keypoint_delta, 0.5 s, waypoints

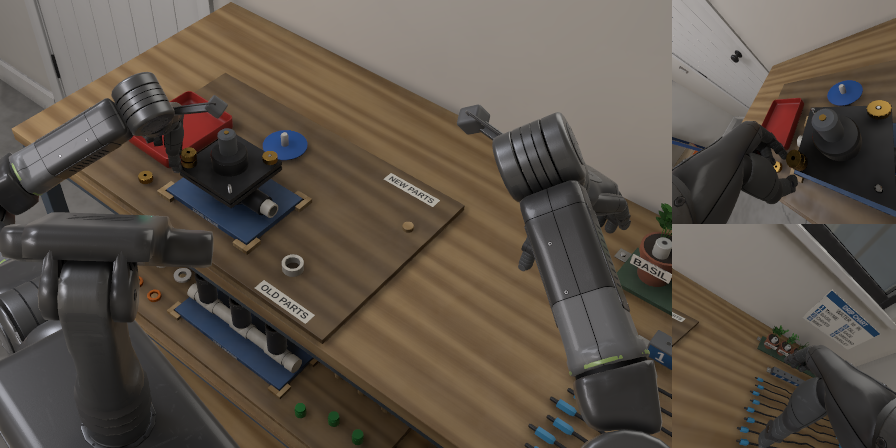R 262 730 674, 0 100 0, 77 0 64, 96, tips 15 -12 123, 21 106 124, 4 106 125, -13 107 122, -28 104 102. L -269 945 1058, 0 100 0, 8 0 -100, 14, tips 15 -26 124, 15 -67 125, 6 -44 74, -10 -41 66, -21 -39 59. Base. Camera 1061, 0 72 69, 100 0 0

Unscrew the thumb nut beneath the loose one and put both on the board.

R502501501499500500499500499 L520500503499501495498501504t500500500i500499500m500500500r500500500l500500500 B500500500
